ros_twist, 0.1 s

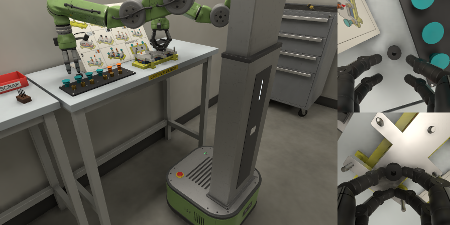R 386 4 921, 0 0 -100, 74 68 0, 21, tips 19 -18 146, 18 19 146, -18 6 142, -18 -5 142. L 480 452 908, 0 0 -100, -91 42 0, 37, tips 18 26 147, 18 -27 147, -18 -26 147, -18 27 147. Base. Camera -509 877 1258, 60 -62 -51, -72 -69 -2

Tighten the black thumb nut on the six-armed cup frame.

right_twist: {linear: {x: -0.024, y: -0.004, z: 0.001}, angular: {x: -0.01, y: -0.01, z: -1.25}}
right_gripper: {position: 0.006}
right_thumb: {thumb_x: 0.000, thumb_y: 0.000, thumb_z: 0.000}
right_index: {index_x: 0.000, index_y: 0.000, index_z: 0.000}
right_middle: {middle_x: 0.000, middle_y: 0.000, middle_z: 0.000}
right_ring: {ring_x: 0.000, ring_y: 0.000, ring_z: 0.000}
left_twist: {linear: {x: 0.000, y: 0.000, z: 0.000}, angular: {x: 0.00, y: 0.00, z: 0.00}}
left_gripper: {position: 0.037}
left_thumb: {thumb_x: 0.000, thumb_y: 0.000, thumb_z: 0.000}
left_index: {index_x: 0.000, index_y: 0.000, index_z: 0.000}
left_middle: {middle_x: 0.000, middle_y: 0.000, middle_z: 0.000}
left_ring: {ring_x: 0.000, ring_y: 0.000, ring_z: 0.000}
cmd_vel: {linear: {x: 0.000, y: 0.000}, angular: {z: 0.00}}
